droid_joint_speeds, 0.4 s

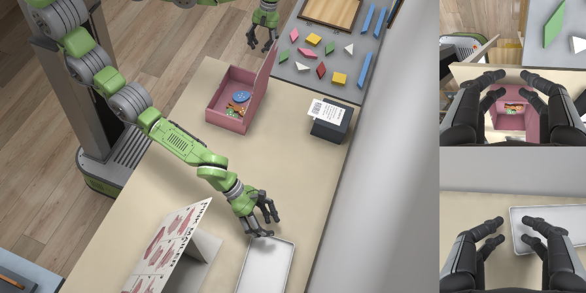R joints 16 21 42 29 22 -49 81, 788 -376 66, 76 -11 -64, -3 -99 13, 30, tips 19 -23 147, 18 23 147, -18 23 146, -18 -23 147. L joints 15 -4 78 39 78 -153 -124, 525 259 110, 0 -21 -98, 100 2 -1, 24, tips 18 20 146, 18 -20 147, -18 -20 147, -18 19 147. Torso joints 668. Base. Camera 803 -837 1179, -19 50 -85, 92 39 2

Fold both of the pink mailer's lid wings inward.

[0.00, -0.01, 0.01, 0.00, 0.01, 0.00, 0.00, 0.76, 0.000, 0.000, 0.000, 0.000, 0.000, 0.000, 0.000, 0.000, 0.000, 0.000, 0.000, 0.000, 0.00, -0.01, 0.01, 0.00, 0.00, 0.00, 0.00, 0.81, 0.000, 0.000, 0.000, 0.000, 0.000, 0.000, 0.000, 0.000, 0.000, 0.000, 0.000, 0.000, 0.000, -0.159, 0.060, 0.008]
